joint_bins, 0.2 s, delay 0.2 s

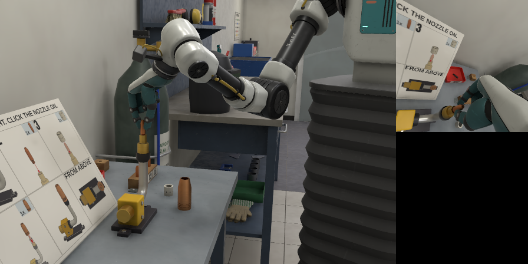R joints 31 6 85 -34 -111 73, 487 -379 1038, 0 0 -100, -2 -100 0, 1, tips 14 35 124, 16 57 125, 7 45 62, -10 43 56, -22 42 51. Torso joints 462. Base. Camera 1182 364 1256, -75 -62 -23, -64 77 2

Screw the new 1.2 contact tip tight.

111 138 157 157 149 79 15 128 125 128 127 129 128 128 128 128 128 128 128 128 128 128 128 128 128 128
